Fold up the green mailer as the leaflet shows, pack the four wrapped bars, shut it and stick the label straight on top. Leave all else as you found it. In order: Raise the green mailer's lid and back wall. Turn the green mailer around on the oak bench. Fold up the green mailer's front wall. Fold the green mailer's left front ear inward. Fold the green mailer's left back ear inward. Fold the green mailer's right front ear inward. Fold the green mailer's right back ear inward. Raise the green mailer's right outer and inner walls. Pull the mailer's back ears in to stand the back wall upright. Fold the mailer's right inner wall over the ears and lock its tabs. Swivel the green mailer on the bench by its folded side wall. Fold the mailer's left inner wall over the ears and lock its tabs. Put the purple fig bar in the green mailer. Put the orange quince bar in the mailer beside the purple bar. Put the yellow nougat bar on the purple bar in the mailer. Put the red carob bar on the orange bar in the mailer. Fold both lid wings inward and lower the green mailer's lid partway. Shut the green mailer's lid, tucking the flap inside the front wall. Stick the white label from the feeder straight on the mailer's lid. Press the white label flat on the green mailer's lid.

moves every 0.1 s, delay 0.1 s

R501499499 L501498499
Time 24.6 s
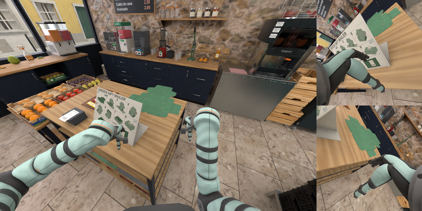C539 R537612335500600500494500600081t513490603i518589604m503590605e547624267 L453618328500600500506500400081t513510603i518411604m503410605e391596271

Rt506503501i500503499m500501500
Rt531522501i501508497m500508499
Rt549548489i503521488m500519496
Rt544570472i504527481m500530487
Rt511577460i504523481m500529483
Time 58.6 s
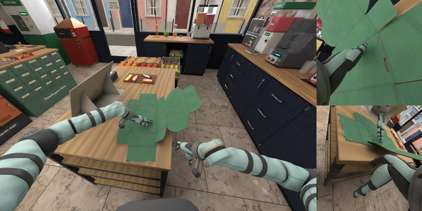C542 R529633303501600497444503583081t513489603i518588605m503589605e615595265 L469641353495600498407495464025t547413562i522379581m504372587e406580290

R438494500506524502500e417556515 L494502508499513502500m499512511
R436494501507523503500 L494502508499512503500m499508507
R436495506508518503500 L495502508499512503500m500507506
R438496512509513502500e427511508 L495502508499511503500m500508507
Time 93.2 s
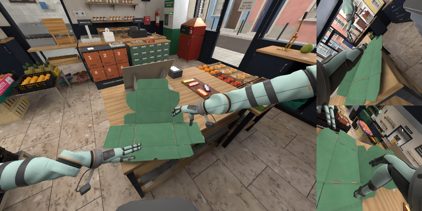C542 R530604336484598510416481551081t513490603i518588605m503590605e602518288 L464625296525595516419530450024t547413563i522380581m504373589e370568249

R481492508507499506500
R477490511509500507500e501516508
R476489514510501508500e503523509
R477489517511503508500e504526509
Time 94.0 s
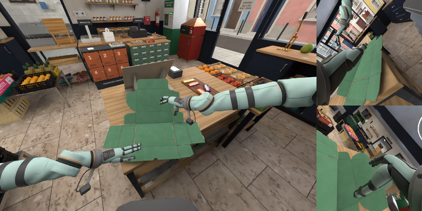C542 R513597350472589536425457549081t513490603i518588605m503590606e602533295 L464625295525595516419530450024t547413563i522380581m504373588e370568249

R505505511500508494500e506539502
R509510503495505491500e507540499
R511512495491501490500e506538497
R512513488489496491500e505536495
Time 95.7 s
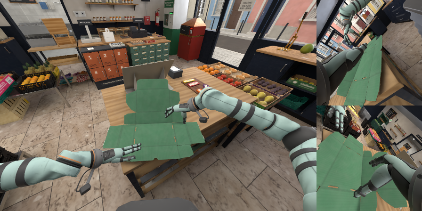C542 R522606338487599505407486534081t513490603i518588605m503590606e610572288 L464625296525595516419530450024t547413563i522380581m504373588e370568249

R501499499
hold
R501499500
hold
hold
Lm500498497
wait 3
Lm500498497
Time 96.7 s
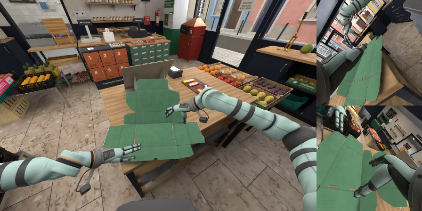C542 R523606339487599505407486534081t513490603i518588605m503590606e610572288 L464625296525595516419530450024t547413563i522380581m504373589e370568249

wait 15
Le500503499
Le500512493
Le501522487
Le503528483
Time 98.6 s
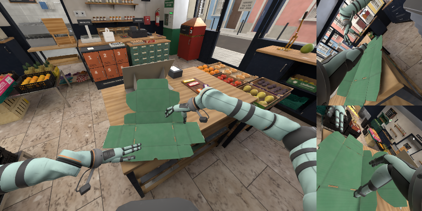C542 R523606339487599505407486534081t513490603i518588605m503590606e610572288 L464624295525595516419530450024t547413563i522380581m504373589e370570248

Le505531482
Le507533481
Le510534481
hold
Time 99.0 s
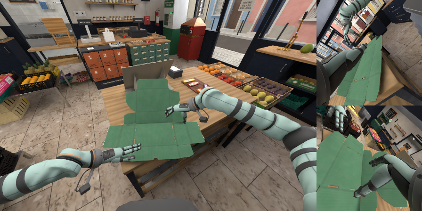C542 R523606339487599505407486534081t513490603i518588605m503590606e610572288 L464624295526595516419530450024t547413563i522380581m504373588e372583240

Le503508496
hold
hold
hold
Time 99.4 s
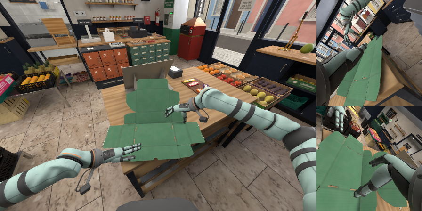C542 R523606339487599505407486534081t513490603i518588605m503590606e610572288 L464624296526595516419530450024t547413563i522380581m504373588e373588237

R499501499500499500500 L503501497501500499500
R490515503499493497500 L516515487504498495500
R480530507499487495500 L530530476506495490500
R475535509499484494500 L536536472508494488500
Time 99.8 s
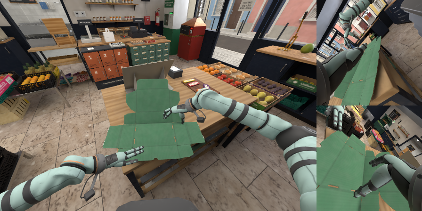C542 R521609339489599504405488530081t513490603i518588605m503590606e607574290 L467628293528594519420534450024t547413563i522380581m504373588e376594233

R475536509499484494500 L536537472508494489500
R477535508499485494500 L532538478507495491500
R480533507500487494500 L527538487505497493500
R488526504 L520533498
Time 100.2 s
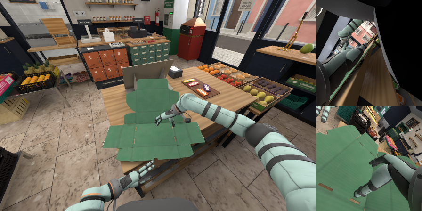C542 R509627344498600499400498504081t513490603i518588605m503590606e590582298 L484647283542585533433553448024t547413563i522380581m504373588e393613211

R496518501501498499500 L515525508
R499515500 L512512516
R501514499 L510502519
R501508499 L506498512
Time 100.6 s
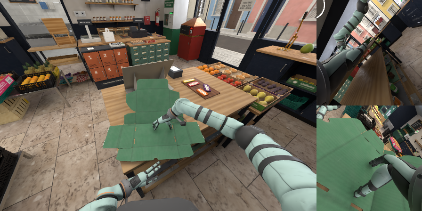C542 R507637345500600499400500500081t513490603i518588605m503590605e583586299 L491656287543584534434555449024t547413563i522380581m504373588e401619214

hold
hold
hold
Rm500498501
L500499501
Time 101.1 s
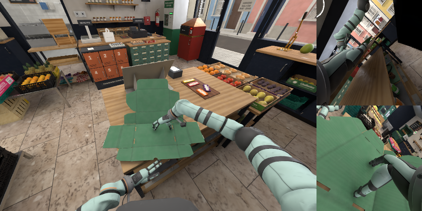C542 R507637345498600500400498500081t513490603i518588605m503591605e583587298 L492656290543584533434555449024t547413563i522380581m504373588e402621218

L500499502m500498497
hold
hold
hold
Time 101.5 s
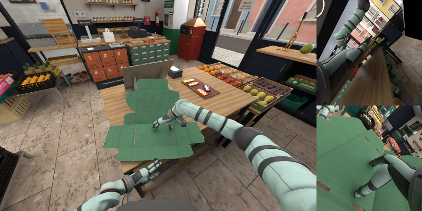C542 R507637345498600500400498500081t513490603i518588605m504590605e583587298 L492656290543584533434555449024t547413563i522380581m504373588e402621218

Lm500498497
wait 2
Rm500498502
Rm500497502 L499495501500500501500
L497486502498501502500
L496480504497502503500
L497477505497502504500m500498497
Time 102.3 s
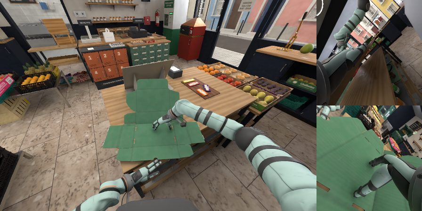C542 R507637345498600500400498500081t513490603i518588605m504590605e583587298 L491653291542585532433553448024t547413563i522380581m504373589e401620219

L497475507497501504500e499499511
L497475510497501505500e499499516
Rm499498501 L497476513497502505500m497495493e498498524
L497478516496502504500m496494492e497496529
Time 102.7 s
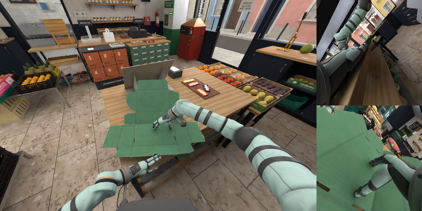C542 R507637346498600500400498500081t513490603i518588605m504590605e583587299 L490645293538588528429547448022t547413563i522380581m506376592e400619225

L497480519496501504500m496493491e497494532
Rm500498501 L496483522496501505500m495492490
L496486524496501505500m495492489
Ri500502499 L496489525496501506500m493492489
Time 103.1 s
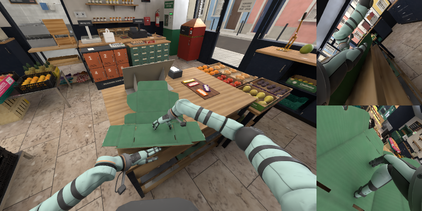C542 R507636346498600500400498500081t512489603i518588605m503590605e583587299 L488636301530593521423537449022t547413563i522380581m509376592e398617239

Rm501498501 L496491525496501506500m492492489
Rt501501500i500503499 L496494524495502506500m491493488
Ri500503499 L495497522495502506500m490493489
Ri500502499 L496499521496502506500m491495490
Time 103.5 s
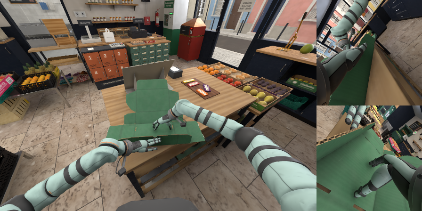C542 R507637346498600500400498500081t513490603i518587605m503590605e583588298 L486633310522597514417526450025t547413563i522380581m508371586e397610254

Rt500499501m501498502 L497503519497501505500m490496490
L497507516498500504500m491499494
L498509514m493500498
Rm502498501 L499511511m494501502
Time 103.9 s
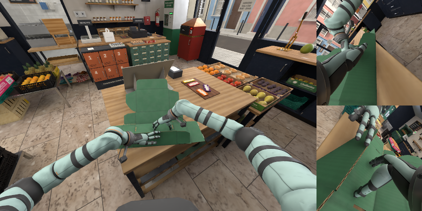C542 R507637345498600500400498500081t513489603i518589604m503590606e583587298 L484635318515599509414517452028t547413563i522380581m502366575e398606263

L500504499500498499500m496502504
L502491480502497496500m497504507e497510482
L496483468503497494500i500501501m500503506
L484481467503496494500m500503506
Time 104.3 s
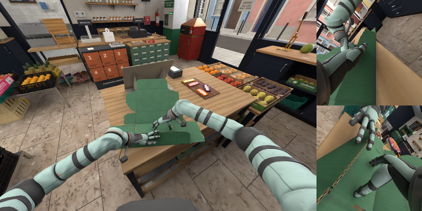C542 R507637345498600500400498500081t513489603i518589604m503590605e584587298 L485635317517598511416521450028t547413563i523379581m496366575e398608259

L470482471504496493500m506502505
L459484474504497493500m507502504
L454482483502499495500m506502504
L453478498m503502504e463456481
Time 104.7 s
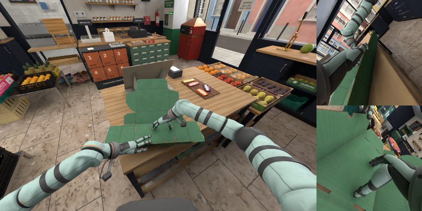C542 R507637345498600500400498500081t513489603i518589604m503590605e584587298 L473628304526595518421532448026t547413563i523380582m501369582e385604242

L453474512500501500500e469450493
Rm503498500 L453471520499501501500e475448500
L453469523499501502500e482454501
L453469523499502502500e488465500
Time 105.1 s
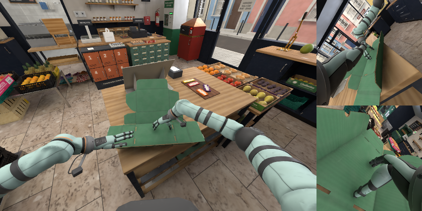C542 R507637345498600500400498500081t513489603i518589604m503589605e584587298 L452617308528594518421533449025t547413563i523380582m504371586e371583237

Rm502498501 L465475517
L485487507
L497496501
hold
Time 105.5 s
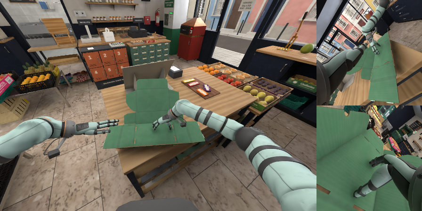C542 R507637345498600500400498500081t513489603i518589604m503589605e584587298 L438607315527595516419531450025t547413563i523380582m504371586e368572236

Rm502498502
hold
hold
L502499498
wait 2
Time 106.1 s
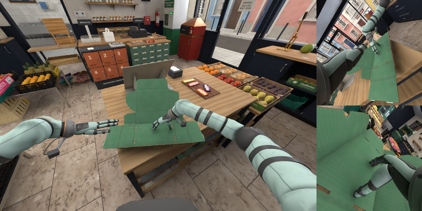C542 R507637345498600500400498501081t513489603i518589604m503589605e584587298 L438607315526595516419531450025t547413563i523380582m504371586e368572236

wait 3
Rm503499501
hold
Lt506504502i499502503m500503503
Lt518522514i495511511m499526517
L500499499t515548530i492518516m500570513
Rm502499501 Lt491570539i492524517m501585480
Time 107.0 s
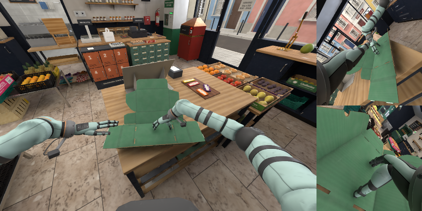C542 R507637345498600500400498501081t513489603i518589604m504590605e584587298 L438607315526595516419531450025t558423569i520385588m503386597e368572236

Lt453579530m502564460
Li498515508
Lt465532502i499508504
Lt486513497m500501495
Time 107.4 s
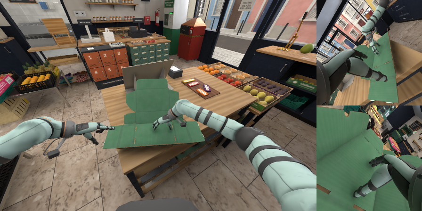C542 R507637345498600500400498501081t513489603i518589604m504590605e584587298 L438607315526595516419531450054t522502606i513408603m505463565e368572236

Lt494505498
Lm500500499
hold
Rm502499500
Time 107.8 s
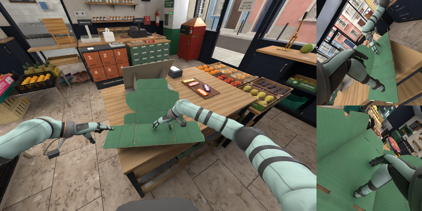C542 R507637345498600500400498501081t513489603i518589604m504590605e584587298 L438607315526595516419531450060t513510603i513411604m505463563e368572236

hold
hold
Rm502499501
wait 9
Rm502499502
hold
hold
hold
hold
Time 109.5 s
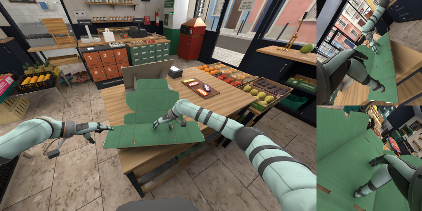C542 R507637345498600500400498501081t513489603i518589604m503590606e584587298 L438607315526595516419531450060t513510603i513411604m505463563e368572236

L501513493503502501500t500497501i500504501
L502526486506503502500t500491499i500511498
L501530483506503502500t500486495i500516490
Rm502499500 L501531483506503502500t500485489i500515487
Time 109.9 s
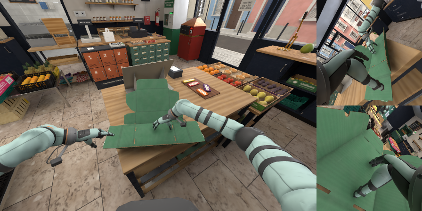C542 R507637345498600500400498501081t513489603i518589604m504590606e584587298 L438613312525595520418532453055t513507604i513416605m505463563e368576233

L501531483507503502500t500488489i500508491
L502530484506503502500t500493498i500504500m500500499
L506527487505503502500t500500497i500500498m501500500
L511521490504502502500t500498498i500501499m501500500
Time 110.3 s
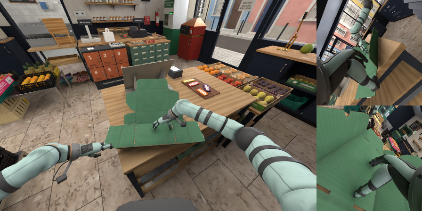C542 R507637345498600500400498501081t513489603i518589604m503590605e584587298 L439629304524593529414534461031t513490595i513431595m505463562e371585224

L519511498503501501500t500491497i501509497m500500498
L524503506501501499500t500502499i500500499m499500500
L517495518499503497500t500498498i500502498
L507490527498505495500t500504498i499495499
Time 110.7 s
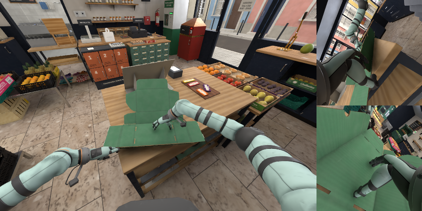C542 R507637345498600500400498501081t513489603i518589604m503590605e584587298 L447634306525592531414536464026t513488592i513435592m505463561e374593225

L506491529497508492500m500500501
L511493529496510491500
L517494527494511491500i500497501
L523495524491513493500
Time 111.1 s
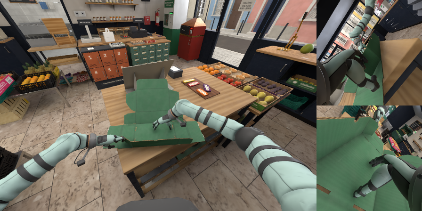C542 R507637345498600500400498501081t513489603i518589604m503590605e584587298 L451631318539589522414544474029t513490591i513433591m505463562e379597239

L527496518488515497500
L530498512486516501500i499498500
L532501503487514506500i499498500
L531503494489512511500
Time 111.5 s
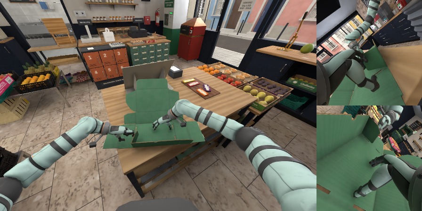C542 R507637345498600500400498501081t513489603i518589604m504590605e584587298 L463630324544590495411543486030t513490591i513431592m505463563e388598259

Rm502499501 L527504485491510513500
Rm502499502 L521505480493509513500
L511503486496505508500
Rm502498502 L501499496499501501500i500500499
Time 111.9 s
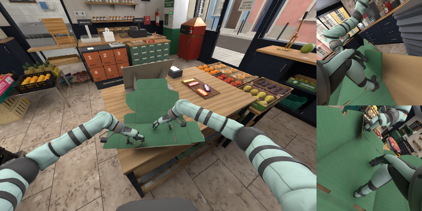C542 R507637345498600500400498501081t513489603i518589604m504590605e584587298 L473633317526594478403525495030t513490591i513430592m505463563e394593272

L486492506505495492500i500501499
L471487512510488485500
L460486509515484486500i500501500
L457489504518482491500
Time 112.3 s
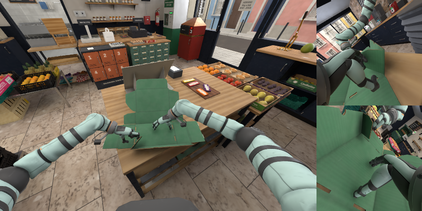C542 R507637345498600500400498501081t513489603i518589604m504590606e584587297 L468630320537592487407536489030t513490591i513431591m505463563e390595266

L459492506518482496500
Rm502498500 L464494514516483498500
L475495532512489498500
L485495549508495497500
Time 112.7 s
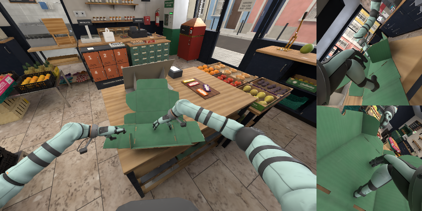C542 R507637345498600500400498501081t513489603i518589604m503590606e584587298 L449626328544587523416549476030t513490591i513431591m505463563e382597248

L489495556505497496500
L489495556505497496500
L489495556506497497500
L490495552505497497500
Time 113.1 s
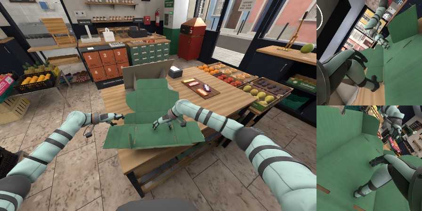C542 R507637345498600500400498500081t513489603i518589604m504590605e584587298 L444625352548582532420556477030t513490591i513431591m505463563e391600261

Rm501498501 L495496531
hold
hold
L499498499501499500500
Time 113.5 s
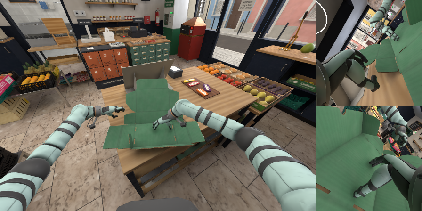C542 R507637345498600500400498500081t513489603i518589604m504590605e584587297 L442624363549580535422558478030t513490591i513431591m505463563e399597273

Rm501498501
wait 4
Rm501498502
hold
hold
hold
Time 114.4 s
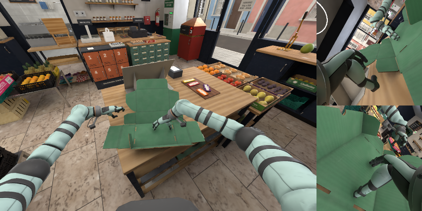C542 R507637345498600500400498500081t513489603i518589604m503590606e584587298 L442624363549579536422558478030t513490591i513431591m505463563e399598273

hold
hold
hold
hold
hold
hold
hold
Rm501498500
hold
hold
hold
hold
hold
hold
hold
Rm501498502
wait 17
Rm501497500
hold
hold
hold
L501499499
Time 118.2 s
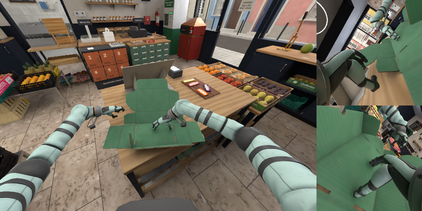C542 R507637345498600500400498500081t513489603i518589604m503590604e584587298 L442624363549579536422559478030t513490591i513431591m505463563e399598273

Rm500498502 L502503501501502500500
L506512505503509500500
L510517507504514500500
L512518508504513501500
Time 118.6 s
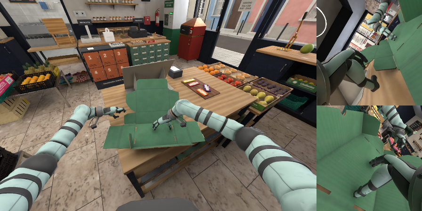C542 R507637345499600500400499500081t513489603i518589604m503590605e584587298 L443628365553578534421559487030t513490591i513431591m505463563e403597277

Rm501498501 L515513505503510501500
L518506501501506501500
L519500499e514502504
L518498499e508509497
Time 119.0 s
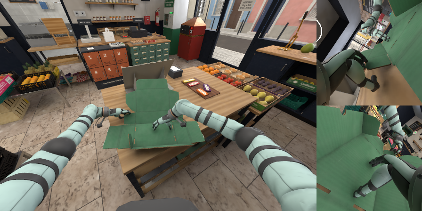C542 R507637345498600500400498500081t513489603i518589604m504590605e584587297 L449633367557577530420560499030t513490591i513431591m505463563e416591288

L515493495501499501500e497514489
L509483485502499501500e480523474
L506476477502497502500
L508481477503495504500
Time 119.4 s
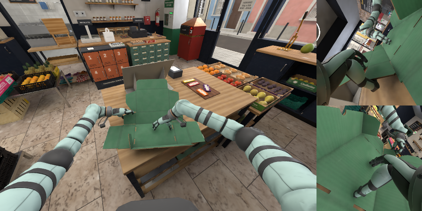C542 R507637345498600500400498500081t513489603i518589604m503590605e584587297 L456628363554578532418557499030t513490591i513431591m505463563e413598282

L512487481503494506500
L516490486502493506500
L519492491501493506500
Rm501497502 L522495494501493506500t500499500
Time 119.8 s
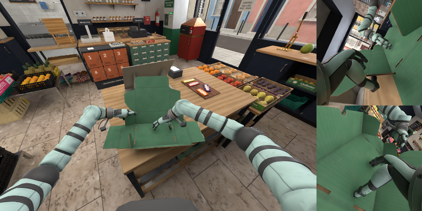C542 R507637345498600500400498500081t513489603i518589604m503590605e584587298 L461623356543581539413549492030t513490591i513431591m505463563e405604270

L523497496500492507500
L523498498499491507500
L524500501498492507500
L524503504496495507500
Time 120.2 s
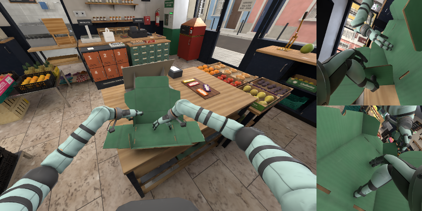C542 R507637345498600500400498500081t513489603i518589604m503589606e584587298 L471623356529586543410540481030t512490591i513431591m505463563e404605270

Rm502498501 L523505507495497507500t501500500
L521507509495498506500
L518509510496498504500
L514510510498499502500
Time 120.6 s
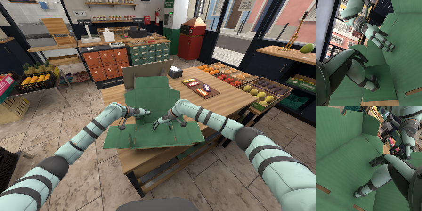C542 R507637345498600500400498500081t513489603i518589604m504590606e584587298 L480626359518591538408529474030t513490591i513431591m505463563e410602277

L511510510499500500500
L508510509499500500500
L505508506499500500500
Rm501497500
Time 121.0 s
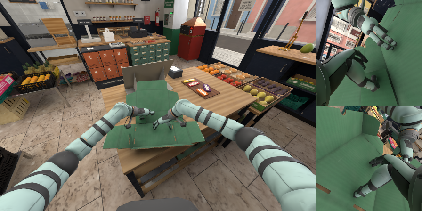C542 R507637345498600500400498500081t513489603i518589604m504590606e584587298 L484630363517592536408528473030t513490591i513431591m505463563e417601281

hold
L499499500
hold
hold
